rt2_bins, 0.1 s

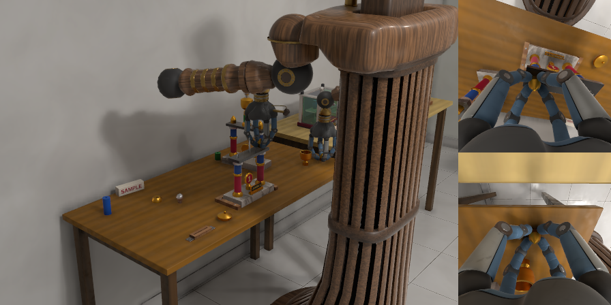R 431 -537 739, 0 0 -100, -71 70 0, 24, tips 0 -21 179, 21 0 179, 0 22 179, -22 0 179. L 445 -73 936, 0 0 -100, -87 50 0, 22, tips 0 21 179, 21 0 179, 0 -21 179, -21 0 179. Base. Camera -878 1619 1713, 62 -70 -36, -75 -66 -1

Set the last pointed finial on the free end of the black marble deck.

0 128 128 128 128 128 128 243 128 128 128 128 128 128 128 128 128 128 128 128 128 128 128 128 128 128 230 128 130 129 130 128 129 128 126 129 126 128 129 128 128 128
